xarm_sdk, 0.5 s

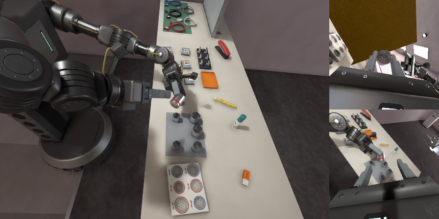R 621 -248 312, 71 45 -54, 70 -46 55, 71. L 706 -185 223, 7 -96 28, -47 21 86, 37. Camera 622 -526 644, 6 56 -83, 100 2 9
right.set_servo_cartesian([621.3, -248.3, 312.0, 134.5, -39.8, 90.0])
right.set_gripper_position(552)
left.set_servo_cartesian([705.7, -185.4, 223.0, 72.0, -25.8, 12.5])
left.set_gripper_position(284)

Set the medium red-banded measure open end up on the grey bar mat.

right.set_servo_cartesian([604.9, -259.3, 334.3, 134.7, -39.8, 90.0])
right.set_gripper_position(847)
left.set_servo_cartesian([710.7, -192.4, 196.7, 93.7, -38.1, 4.0])
left.set_gripper_position(210)
